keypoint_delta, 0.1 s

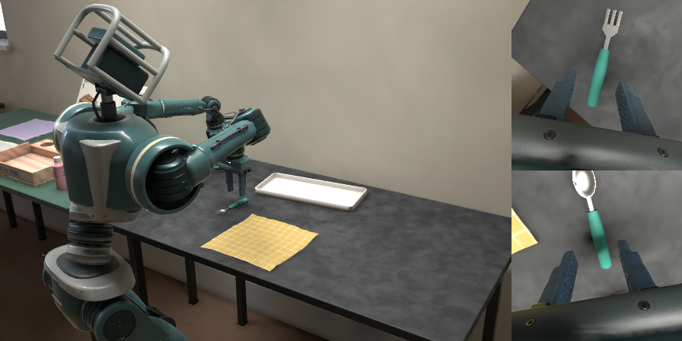R -91 778 1738, 1 100 1, -71 0 70, 47. L -141 771 2068, 22 96 15, -11 18 -98, 46. Base. Camera 1620, -1 38 93, 100 3 0

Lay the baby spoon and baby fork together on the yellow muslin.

R500500500501499501500499500 L500500499500500501500499501 B500500500
